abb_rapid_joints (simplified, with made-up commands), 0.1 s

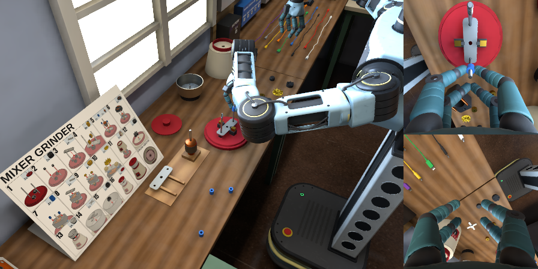R joints 68 75 -57 110 -91 103 68, 430 -355 201, 0 0 -100, -83 56 0, 36, tips 19 -26 131, 19 26 131, -19 26 131, -19 -26 131. L joints 72 35 -77 101 -104 96 54, 461 109 109, 0 1 -100, 98 -18 0, 8, tips 18 12 130, 19 -13 131, -19 -6 130, -19 5 130. Torso joints 666. Base. Camera 148 926 815, 35 -62 -70, -87 -49 0
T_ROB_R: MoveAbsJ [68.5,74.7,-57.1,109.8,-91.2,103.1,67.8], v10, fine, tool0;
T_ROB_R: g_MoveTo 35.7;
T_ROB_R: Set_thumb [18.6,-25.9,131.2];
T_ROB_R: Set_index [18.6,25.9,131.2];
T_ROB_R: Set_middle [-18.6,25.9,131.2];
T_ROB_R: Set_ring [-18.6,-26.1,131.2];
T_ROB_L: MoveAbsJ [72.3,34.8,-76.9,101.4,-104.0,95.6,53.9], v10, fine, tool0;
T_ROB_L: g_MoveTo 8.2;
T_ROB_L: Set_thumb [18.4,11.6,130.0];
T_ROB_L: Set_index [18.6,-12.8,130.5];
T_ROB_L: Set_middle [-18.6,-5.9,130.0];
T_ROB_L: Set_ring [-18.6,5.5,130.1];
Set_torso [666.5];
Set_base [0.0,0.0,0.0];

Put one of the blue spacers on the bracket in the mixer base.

T_ROB_R: g_MoveTo 35.8;
T_ROB_R: Set_thumb [18.6,-26.1,131.2];
T_ROB_R: Set_index [18.6,26.0,131.4];
T_ROB_R: Set_middle [-18.6,26.0,131.4];
T_ROB_R: Set_ring [-18.6,-26.2,131.4];
T_ROB_L: MoveAbsJ [69.7,34.6,-78.9,100.2,-106.8,92.3,53.2], v150, fine, tool0;
T_ROB_L: g_MoveTo 0.0;
T_ROB_L: Set_thumb [18.4,5.4,128.0];
T_ROB_L: Set_index [18.6,-0.9,125.8];
T_ROB_L: Set_middle [-18.6,4.4,124.8];
T_ROB_L: Set_ring [-18.6,-4.8,124.8];
Set_base [0.2,0.2,0.0];
